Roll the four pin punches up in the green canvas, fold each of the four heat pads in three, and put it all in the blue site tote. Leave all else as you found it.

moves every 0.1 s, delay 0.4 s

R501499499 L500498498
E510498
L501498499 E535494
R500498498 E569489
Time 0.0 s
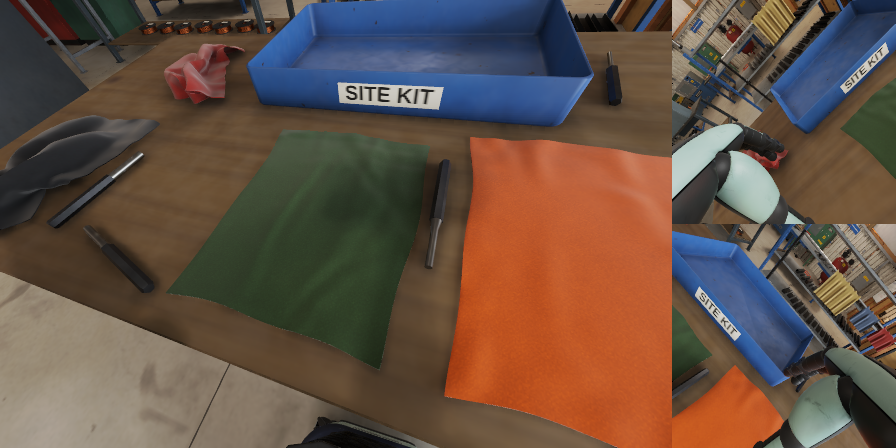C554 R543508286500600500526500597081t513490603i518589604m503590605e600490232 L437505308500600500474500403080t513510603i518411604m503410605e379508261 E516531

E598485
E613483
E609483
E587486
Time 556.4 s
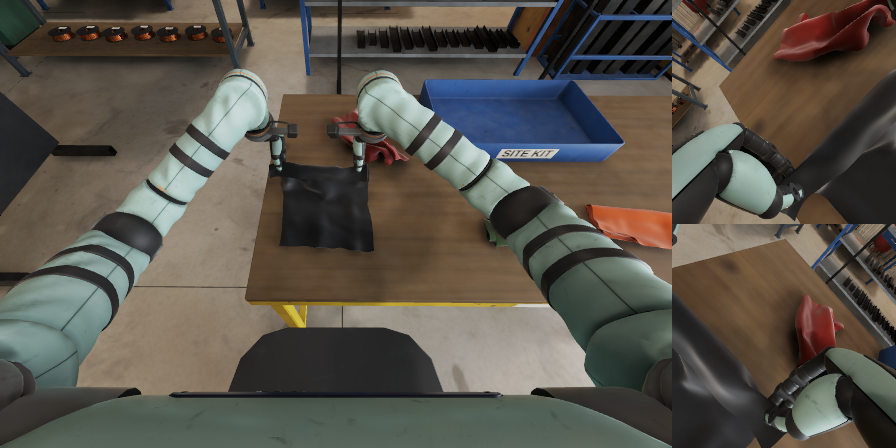C559 R513612358497596472500528596000t513532604i517544605m504545605e571580301 L466612358502596472495472404001t513468603i517455604m504454605e417587295 E500555

R501506510 L501506511
R501506510 L501506510
R501506509 L501506510
R501506508 L500506510
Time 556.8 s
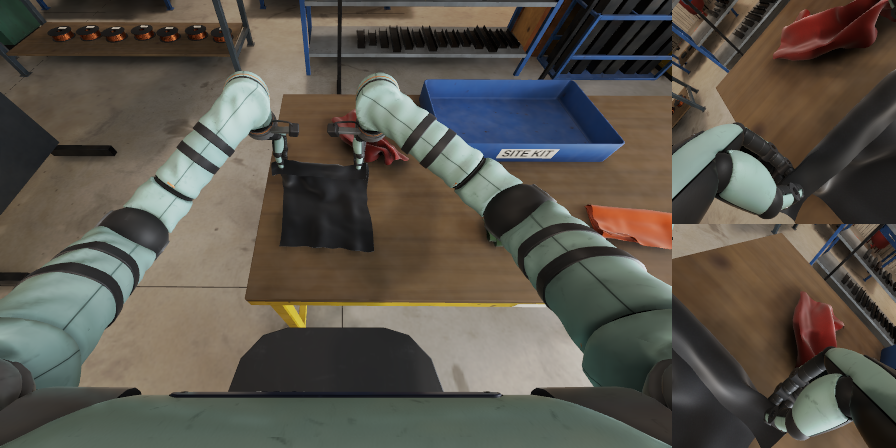C559 R513615362496596472502528596000t513532604i517544605m504545605e569580302 L466615364502596472494472404001t513468603i517455604m504454605e420587296 E500555

R501506509 L500506510
R501506509 L501506510
R501506509 L501506510
R500507509500500501500 L500506510501500500500
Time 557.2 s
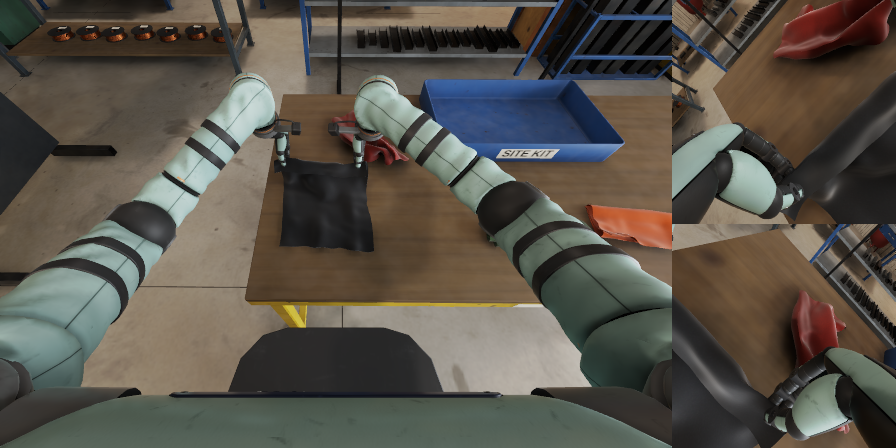C559 R514619367496596472503528596000t513532604i517544605m504545605e566579303 L466619369502596471494472404001t513468603i517455604m504454605e423585298 E500555

R500507509 L501507510
R501506509 L501506510
R501505507 L501505508
R501504505 L501504506
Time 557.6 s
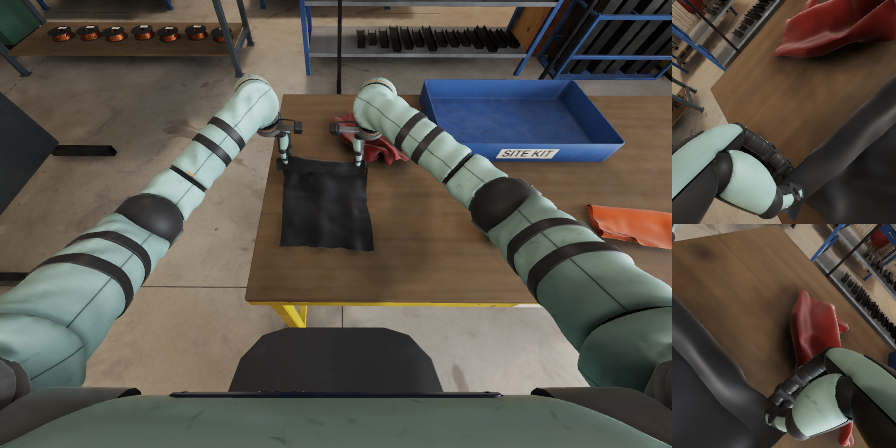C559 R514622372496596472503528596000t513532604i517544605m504545605e563578303 L467622374502596471494472404001t513468603i517455604m504454605e426583300 E500555

R501503504 L501503504
R501501503 L500501503
L500499501
hold
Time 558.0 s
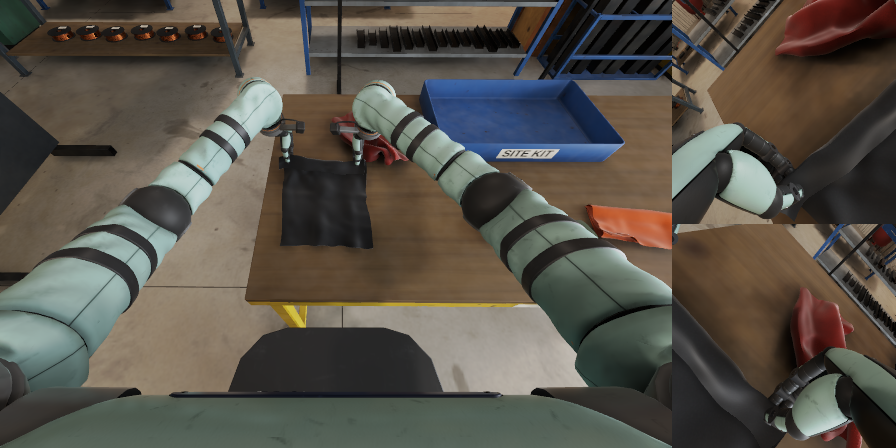C559 R514626376495596472503528596000t513533604i517544605m504545605e559577304 L467626379502596472494472404001t513468603i517455604m504454605e430581302 E500555

R500499498
hold
L500498498
R501496497 L500496497
R501493495 L501494495
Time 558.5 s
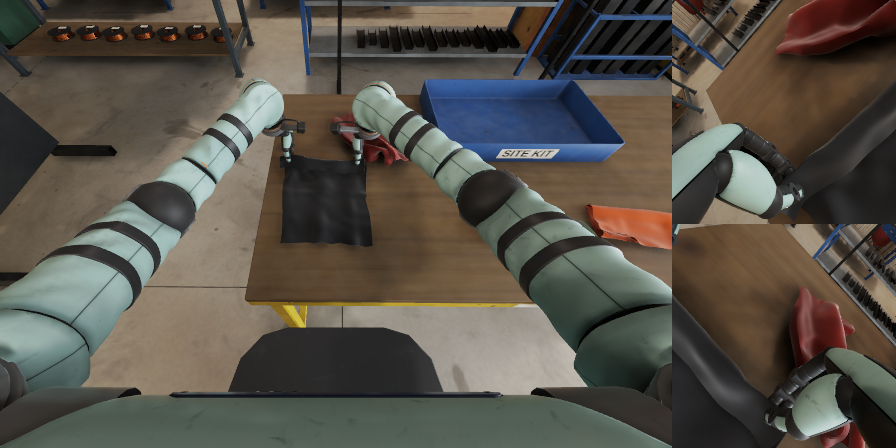C559 R514627378495596472503528596000t513533604i517544605m504545605e557576305 L467627380502596472494472404001t513468603i517455604m504454605e432580303 E500555

R500492493 L501492492
R500491491499500499500 L501490490499499500500
R501491490 L501491489
R501493490499500500500 L501493489498500500500
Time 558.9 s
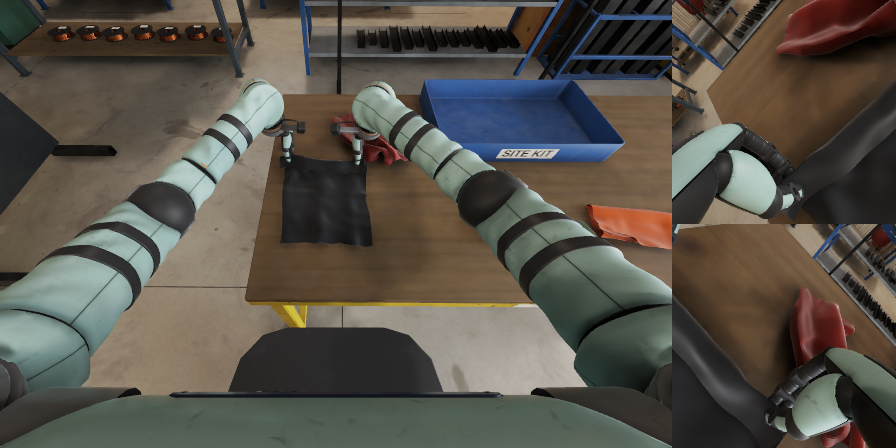C559 R514627377495596472503528596000t513533604i517544605m504545605e558576305 L467627380502596472494472404001t513468603i517455604m504454605e432580303 E500555

R501494489498500500500 L501494489
R501494488497500500500 L501494489498500500500
R501495488497500500500 L501495488497500500500
R502496488497500500500 L501496488497500500500
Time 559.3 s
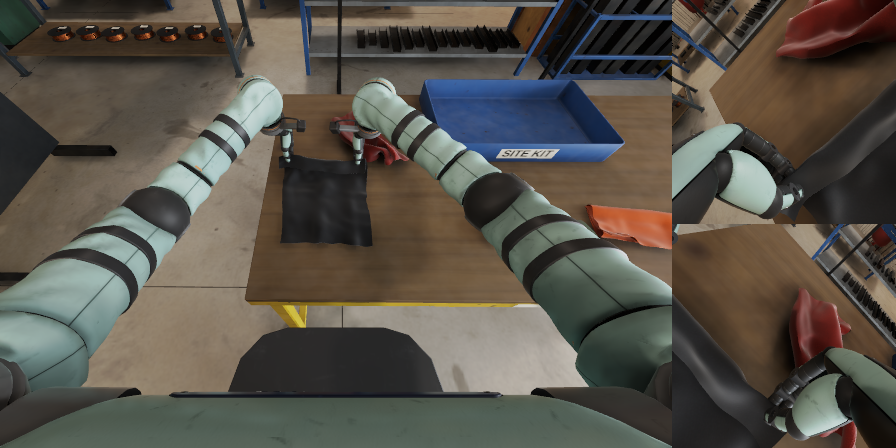C559 R514624374496596472503528596000t513533604i517544605m504545605e560577304 L467624377502596472495472404001t513468603i517455604m504454605e429582302 E500555

R501498488496500500500 L501498488497500500500
R501499488496500500500 L501499488496500500500
R501500488496500501500 L501501488496500500500
R501502488496500500500 L501502488496500500500
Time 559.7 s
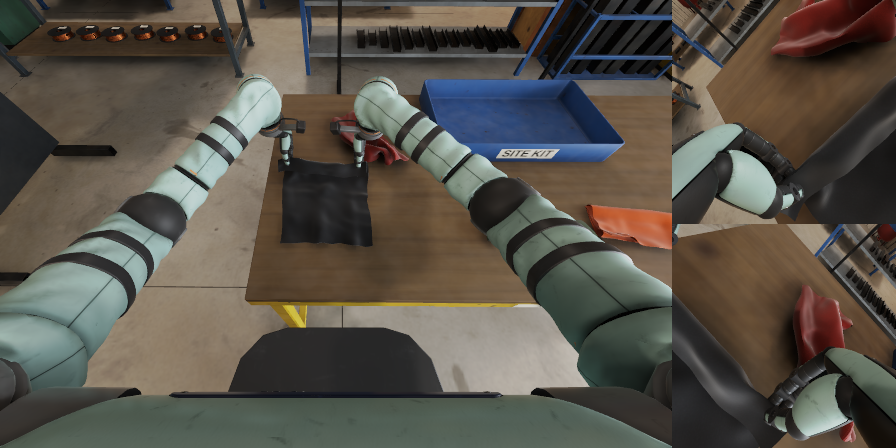C559 R514622370496595469503531595000t513533604i517544605m504545605e563578303 L468622372502595468495469405001t513468603i517455604m504454605e428583300 E500555

R501504488496500500500 L501503489495500500500
R501505489496500500500 L501504489495500500500
R501505490495500500500 L501505489495500500500
R501506490495500501500 L501506490495500500500
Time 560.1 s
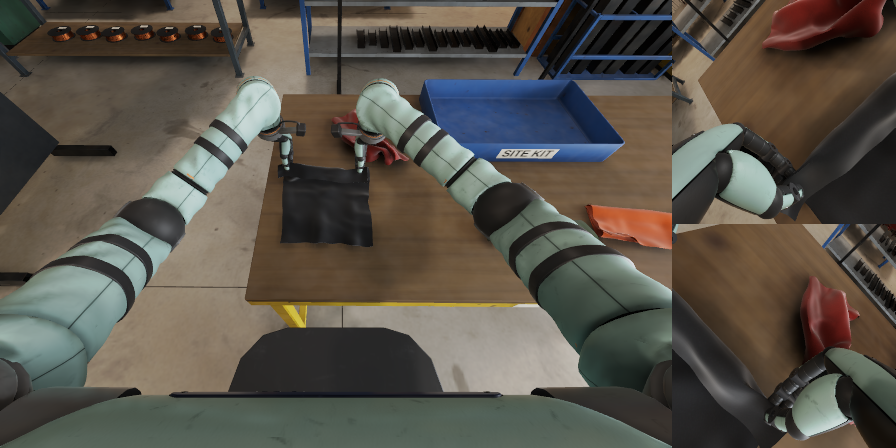C559 R515622365495593463503537593000t513533604i517544605m504545605e565580302 L468622367502593464495464407001t513468603i517455604m504454605e427585299 E500555

R500507492496500501500 L500507492496501500500
R500507495497500500500 L500507495
R500506498 L500507498499500500500
R500505501 L500506501
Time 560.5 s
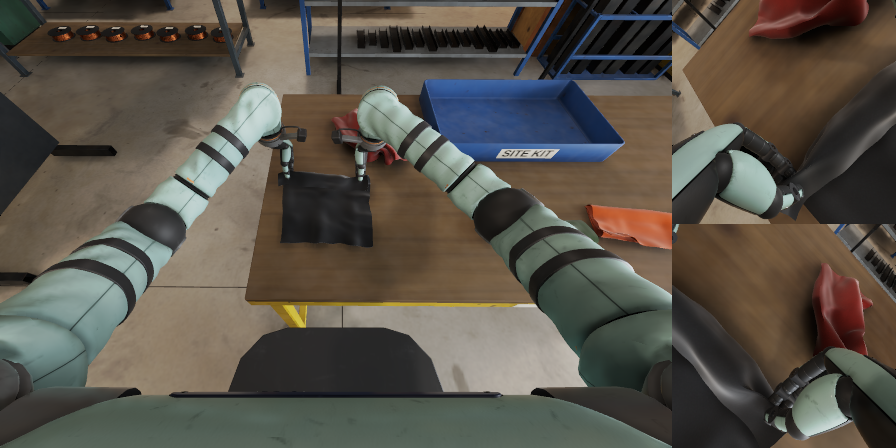C559 R515625360496590457503543590000t513533604i517544605m504545605e565582301 L469625362502590457495457410001t513468603i517455604m504454604e427587298 E500555

R501504502 L500504502
R501503502 L500502502
hold
Li500507498
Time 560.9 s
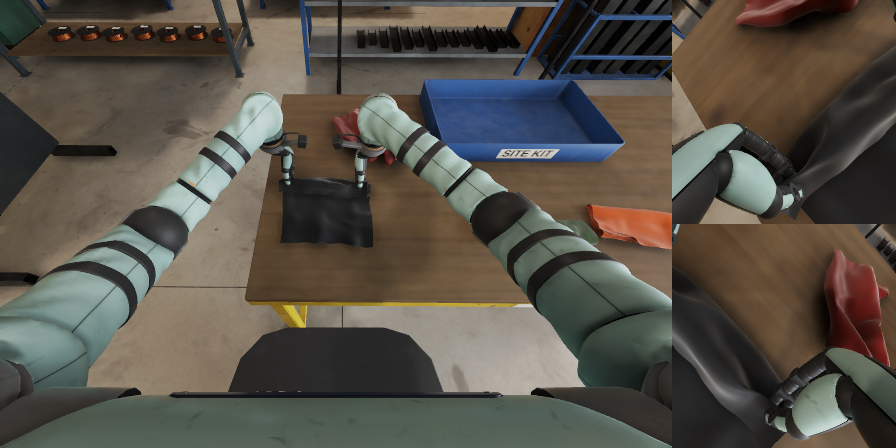C559 R515628358495588453503547588000t513533604i517544605m504545605e565583301 L469628360501588453494453412001t513468603i517455604m504454604e427588297 E500555

hold
hold
Li500507497
Rt501511496i500494497m500497498 Lt501491497i500505498m500502499
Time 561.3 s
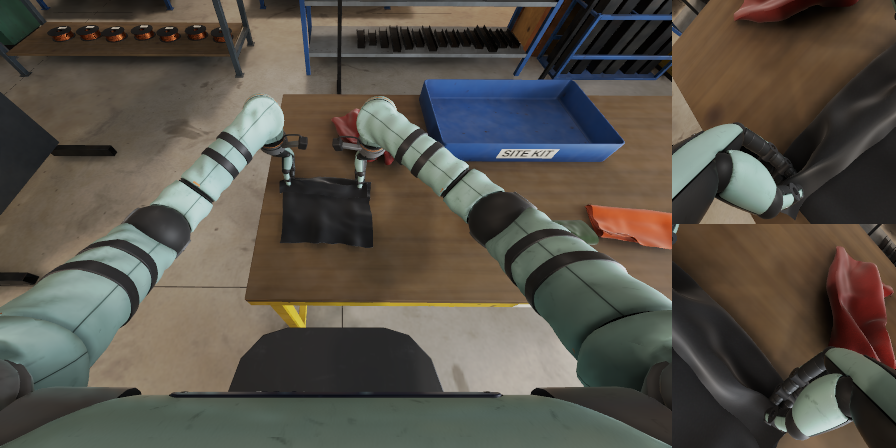C559 R515630359495588453502547588000t513533604i517544605m504545605e564583301 L468630362501588453494453412001t513468603i517455604m504454604e428587298 E500555

Rt500499499i500504500m499506500 Lt500501499i500495500m500494500
Rt500486500i500516500m499515500 Lt500513501i500484501m500485501
Rt500481501i500519500m500513500 Lt500518501i500481501
Rt500482501i500517500m500514500 Li500484501m500486501
Rt500490500i500508500
Li500497500m500494500
Rt500499500
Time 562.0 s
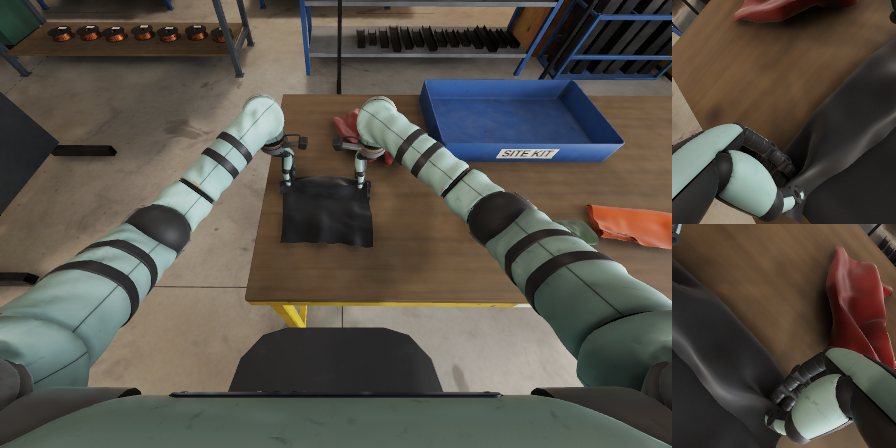C559 R515630359495588453502547588013t513527604i518552605m503554605e564583301 L468630362501588453494453412014t513473604i518447605m504445605e428587298 E500555

hold
hold
R500498498501500500500 L501499498501500500500
R500498496503500500500 L501498496503500500500
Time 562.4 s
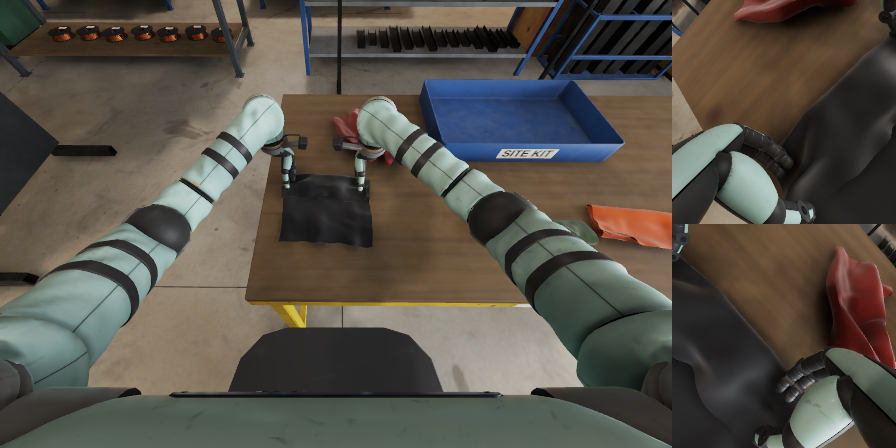C559 R515630359495588453502547588038t513514604i518564605m503564605e564583301 L468630362501588453494453412037t513486604i518435605m504435605e428587298 E500555

R500498495504500500500 L500498494504500500500
R500498494505500500500 L500498494504500500500m500501500
R500499493505500500500 L500498494505500500500
R501498494504500500500 L500498493505500500500
R501498494504500500500 L500498494504500500500
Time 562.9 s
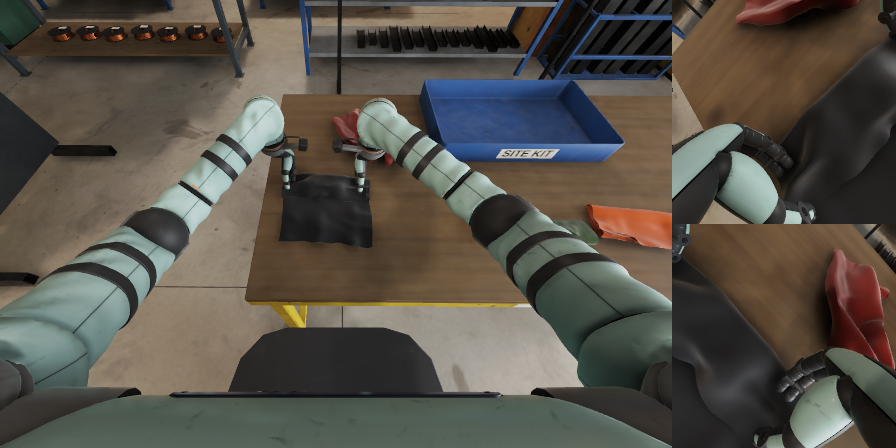C559 R515630359495590456503544590038t513514604i518564605m503564605e565584300 L469630361501590456494456410038t513486604i518435605m503434605e427588297 E500555

R500498494504499500500 L500499494504500500500
R500499493504500500500 L500499494504500500500
R500499493505500500500 L500498493504500500500
R500498493505500500500 L500498492504500500500
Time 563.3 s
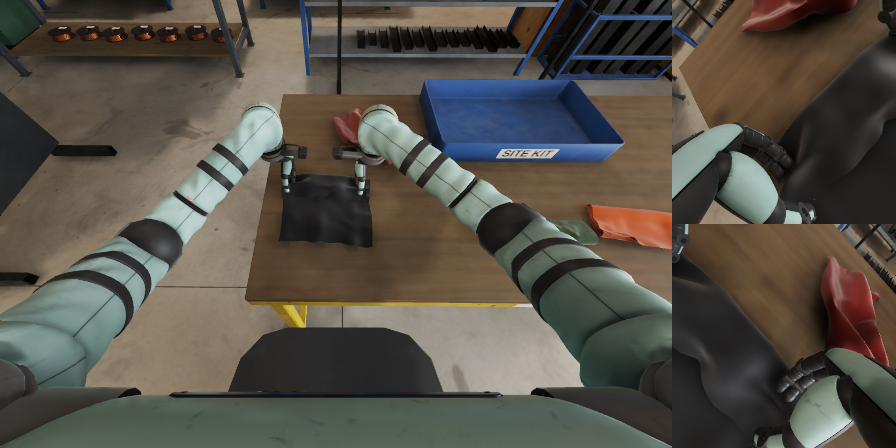C559 R515630357495593462503538593038t513514604i518564605m503564605e568587298 L469630359501593463494463407038t513486604i518435605m504435605e424592294 E500555

R500497492504500500500 L500497493505500500500
R500497492504500500500 L500497493505500500500
R501497493504500500500 L500497492504500500500
R501496492504500500500 L500496491504500500500
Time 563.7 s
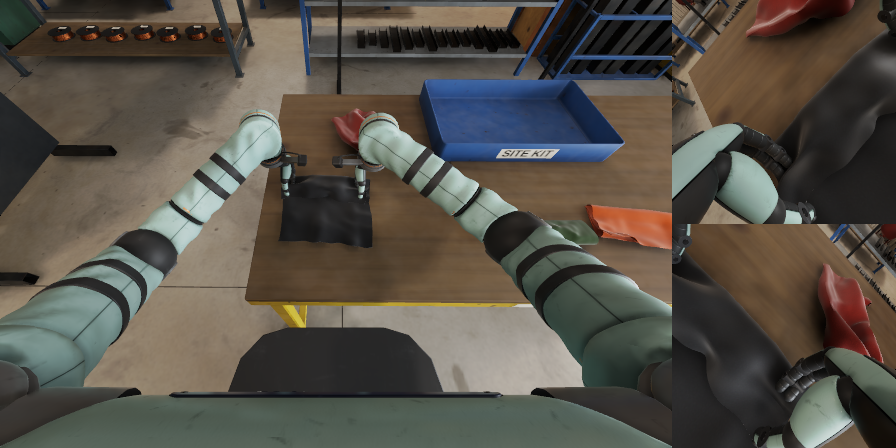C559 R515630354495595469502531595038t513514604i518564605m503564605e572589296 L469630357501595469494469405038t513486604i518435605m504435605e421594291 E500555

R500493490504500500500 L500493491504500500500
R500490489505500500500 L500490489505500500500
R501487488506500500500 L500487488506500500500
R500484487506500500500 L500485487506500500500
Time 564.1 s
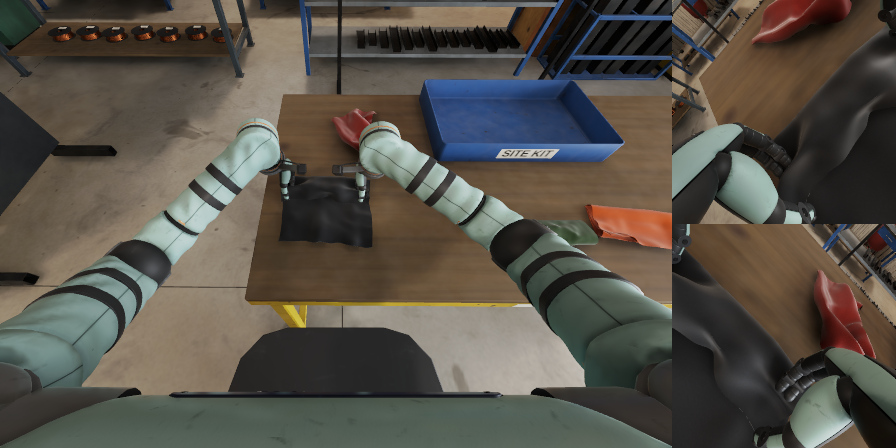C559 R515630352495597476502524597038t513514604i518564605m503564605e574591293 L468629354501597476494476403038t513486604i518435605m504435605e418597288 E500555

R500483488506500500500 L500483487506500500500
R500486490506500500500 L500485490505500500500
R500489492504500500500 L501489493504500500500
R500493495 L501493495
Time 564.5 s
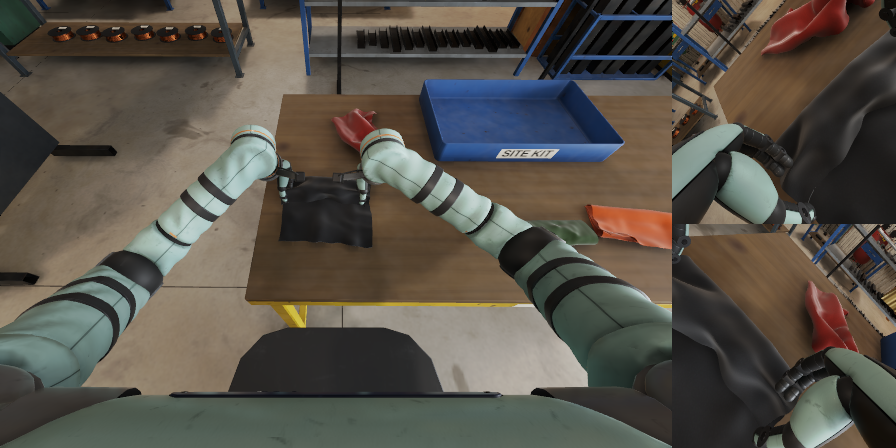C559 R515625347495599484502516599038t513514604i518564605m503564605e578593291 L468625350502599484494484401038t513486604i518435605m504435605e415599284 E500555

hold
hold
hold
L500498499
